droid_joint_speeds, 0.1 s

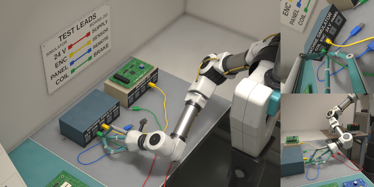R joints 49 17 -114 94 -19 -84 -63, 568 45 39, 89 0 -46, -46 0 -89, 10, tips 0 -12 199, 9 5 199, -10 6 199. Torso joints 471. Base. Camera -284 1001 1407, 44 -61 -66, -81 -59 1

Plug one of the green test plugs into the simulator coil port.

[0.00, 0.00, 0.00, 0.00, 0.00, 0.00, 0.00, 0.97, 0.000, 0.000, 0.000, -0.013, -0.007, 0.000, 0.012, -0.007, 0.000, 0.000, 0.000, 0.000, 0.00]
